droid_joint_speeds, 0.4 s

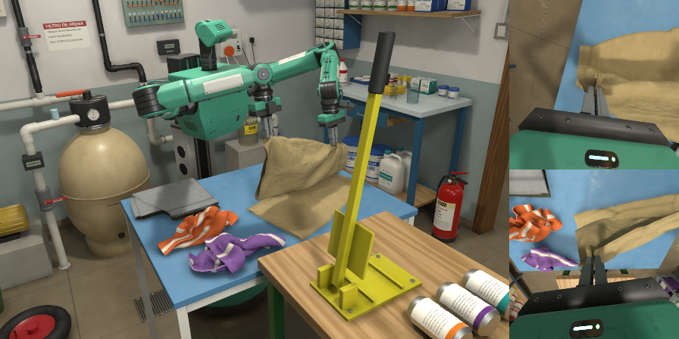R joints 113 45 -95 102 -80 94 -114, 591 -230 1118, 14 -2 -99, 17 99 0, 5. L joints 112 26 -114 91 102 -71 51, 651 105 999, 15 -2 -99, -17 -99 -1, 4. Torso joints 596. Base. Camera 1472 -1247 1586, -63 67 -41, 74 67 -5

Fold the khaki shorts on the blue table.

[0.00, 0.00, 0.00, 0.01, 0.00, 0.00, 0.01, 1.00, 0.00, 0.00, 0.00, 0.01, 0.00, 0.00, 0.01, 1.00, 0.000, 0.000, 0.000, 0.000]
